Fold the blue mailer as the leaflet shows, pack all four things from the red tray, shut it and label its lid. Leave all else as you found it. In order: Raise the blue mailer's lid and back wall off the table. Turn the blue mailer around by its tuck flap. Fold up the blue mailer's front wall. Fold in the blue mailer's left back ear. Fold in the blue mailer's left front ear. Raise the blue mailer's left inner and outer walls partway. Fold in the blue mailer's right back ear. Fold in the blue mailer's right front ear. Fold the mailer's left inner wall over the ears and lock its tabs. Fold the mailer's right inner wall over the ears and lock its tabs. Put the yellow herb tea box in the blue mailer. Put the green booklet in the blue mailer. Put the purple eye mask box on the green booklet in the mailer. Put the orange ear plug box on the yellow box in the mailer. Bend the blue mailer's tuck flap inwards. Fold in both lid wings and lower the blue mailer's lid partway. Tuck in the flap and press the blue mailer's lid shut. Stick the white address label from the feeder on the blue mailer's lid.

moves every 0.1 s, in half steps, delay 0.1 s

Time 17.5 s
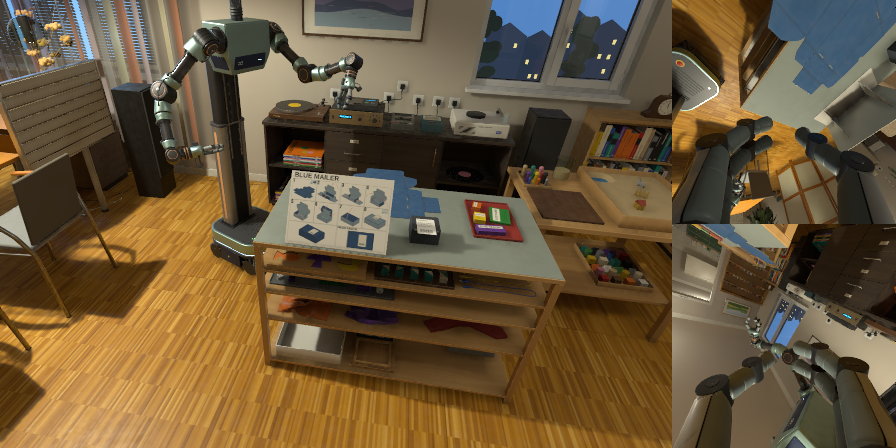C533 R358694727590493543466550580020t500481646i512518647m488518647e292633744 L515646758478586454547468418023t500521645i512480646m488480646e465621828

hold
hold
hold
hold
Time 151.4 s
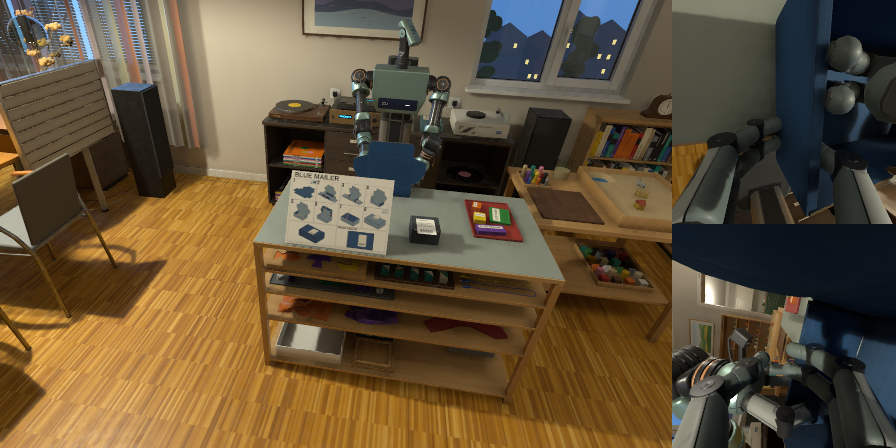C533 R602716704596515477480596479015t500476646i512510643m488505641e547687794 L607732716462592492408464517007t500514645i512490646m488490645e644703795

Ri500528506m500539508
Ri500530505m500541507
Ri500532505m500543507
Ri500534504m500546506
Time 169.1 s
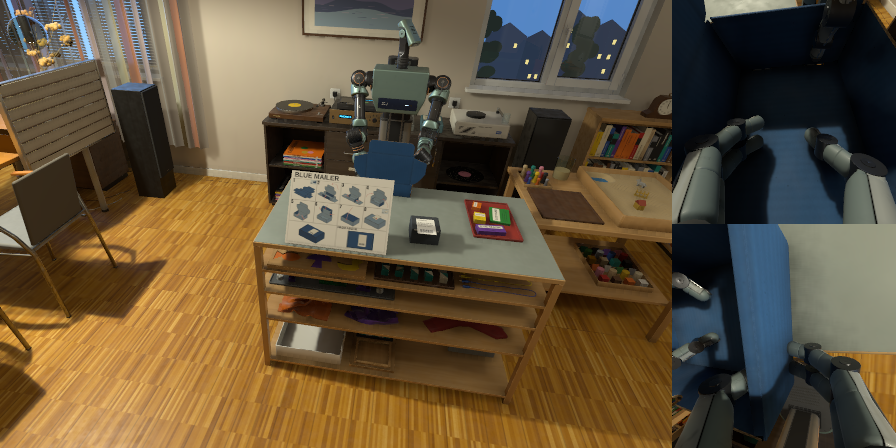C533 R549732729532593480408535519006t500488642i512510646m488511644e544704814 L577734710434575510528511595044t500532645i512470647m488470647e636692781

hold
hold
hold
R503498499500500500500 Lm500500502
R500506500 Lt500501501
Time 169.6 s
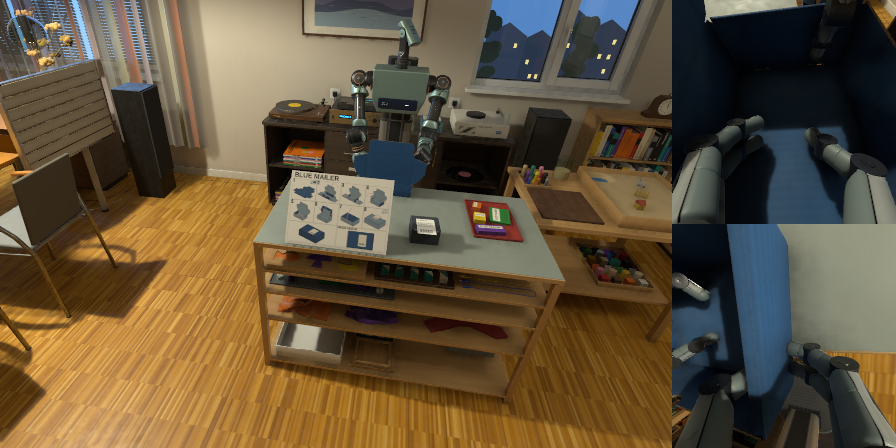C533 R549732729531593480408535519006t500487643i512509646m488510644e544704814 L577734710434575510528511595044t500531645i512470647m488469647e636692781

R500510500
R500514500 Lm500500501
R502514501
R502516501t500521490i500479488m500482491
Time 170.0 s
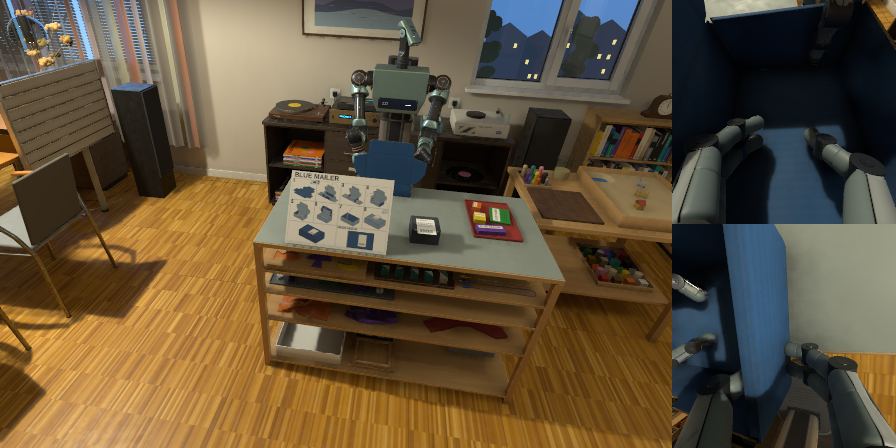C533 R548733729531593479408535519005t500485643i512507645m488508643e543704815 L577734711434575509527512595043t500531646i512470647m488469647e636692781

R503516499
Lm500501500
Rt500522490i500481490m500483492 Lm500502500
Lt500503501
R504506499
R504498499 Lm500503500
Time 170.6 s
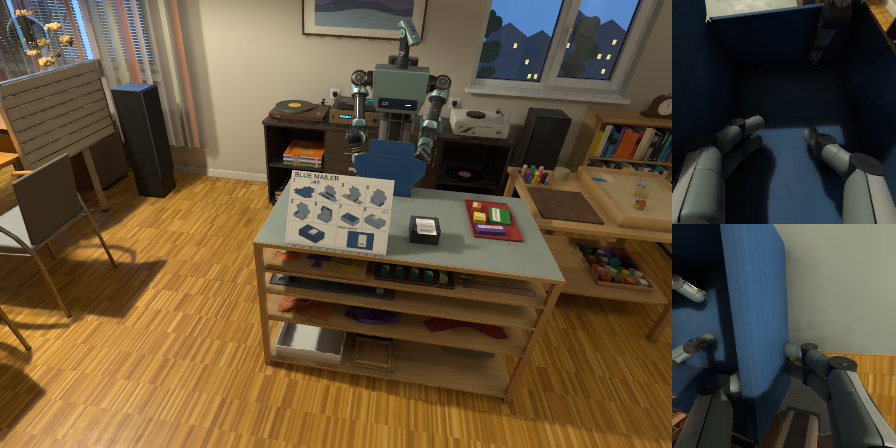C533 R548733729531593480408535519005t500485644i512506644m488507643e543704814 L577734711434575510528512595043t500530645i512470647m488469647e636692781

R504498499
hold
hold
Rt500519491i500482490m500484492 L504506506
Rt500517492i500483491m500485493 L504486506m500503500
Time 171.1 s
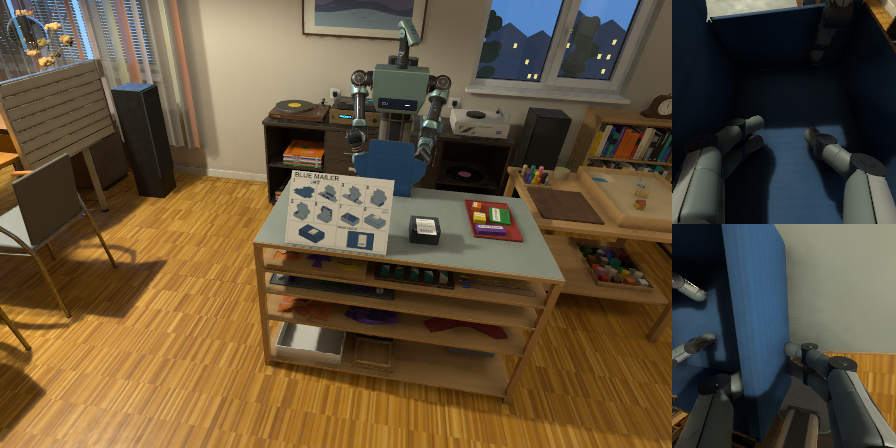C533 R548733729531593480408535519005t500485644i512507645m488508644e544704814 L577734710434575510528511595044t500531645i512470647m488469647e636692781

Rt500516493i500484492m500486494 L503468505
R504498501i500485492m500487494 L506454502t500499500m500501500
R511498491t500515494m500488494 L533446496t500498499m500499500
R521498473i500486493 L563440487
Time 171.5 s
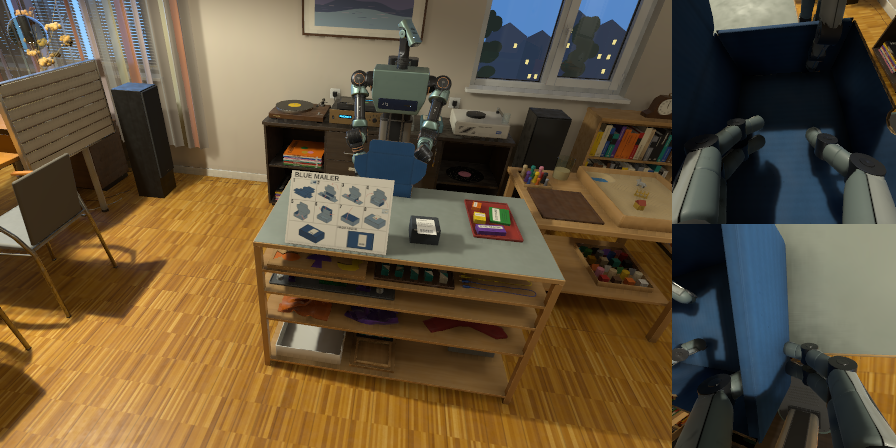C533 R549733728531593480408535519005t500485644i512507645m488507644e544704814 L578729711435576510527510596044t500533646i512470647m488472647e636692781

R531500457t500515494 L584444481
R538500449500498500500t500516494i500485493 L591452479
R541498446 L593458480
R541498446500498500500 L593462480
